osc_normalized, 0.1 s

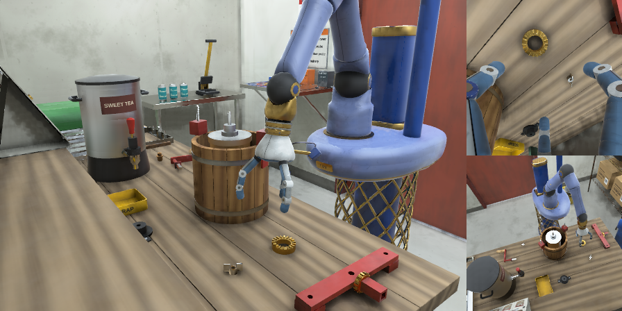R 523 109 914, 20 5 -98, 94 25 21, 118, tips 0 -67 147, 57 34 147, -58 34 147. Base. Camera 1057 656 1266, -59 -75 -31, -78 62 -2

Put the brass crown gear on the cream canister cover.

[-0.039, 0.035, -0.110, -0.014, 0.090, -0.003, -0.67, 0.000, 0.000, 0.000, 0.000, 0.000, 0.000, 0.000, 0.000, 0.000, 0.000, 0.000, 0.000]
